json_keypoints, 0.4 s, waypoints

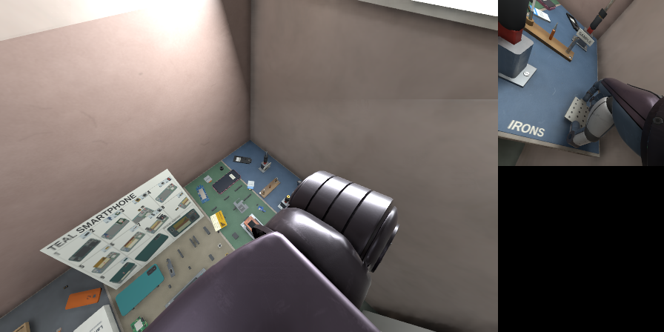R 171 -514 6, 0 0 -100, 96 -26 0, 27, tips 14 12 91, 13 67 91, 5 38 55, -8 34 49, -18 34 44. Base. Camera 100 -53 818, 40 -38 -84, -69 -72 0
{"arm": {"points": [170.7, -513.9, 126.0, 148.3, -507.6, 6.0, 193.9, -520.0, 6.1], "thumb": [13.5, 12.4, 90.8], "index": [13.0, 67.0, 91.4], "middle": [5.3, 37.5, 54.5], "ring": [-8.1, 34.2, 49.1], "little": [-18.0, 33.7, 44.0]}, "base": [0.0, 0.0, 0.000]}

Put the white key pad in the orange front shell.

{"arm": {"points": [170.6, -512.7, 141.6, 155.7, -508.6, 21.5, 186.4, -516.9, 21.6], "thumb": [13.5, 17.2, 89.9], "index": [14.1, 61.9, 90.5], "middle": [5.3, 37.7, 54.3], "ring": [-8.1, 35.4, 47.9], "little": [-18.0, 34.9, 43.9]}, "base": [-0.2, 0.0, 0.000]}
